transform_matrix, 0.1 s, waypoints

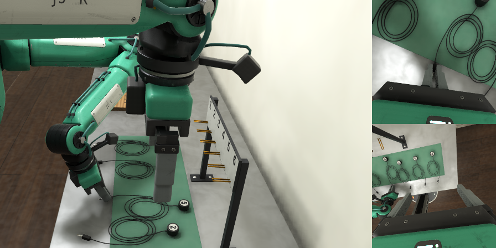R 490 -308 386, 0 0 -100, 0 -100 0, 110. L 395 53 14, 41 11 -91, 25 -97 0, 8. Camera 446 -682 657, 17 86 -49, 99 -13 11
right matrix: 1.000 0.001 -0.002 0.490 0.001 -1.000 0.001 -0.308 -0.002 -0.001 -1.000 0.386; gripper: 0.110
left matrix: 0.879 0.246 0.408 0.395 0.222 -0.969 0.108 0.053 0.422 -0.005 -0.907 0.014; gripper: 0.008

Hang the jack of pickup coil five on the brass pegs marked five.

right matrix: 1.000 0.001 -0.001 0.490 0.001 -1.000 0.000 -0.307 -0.001 0.000 -1.000 0.386
left matrix: 0.884 0.052 0.465 0.402 0.006 -0.995 0.100 0.049 0.467 -0.086 -0.880 0.055; gripper: 0.000
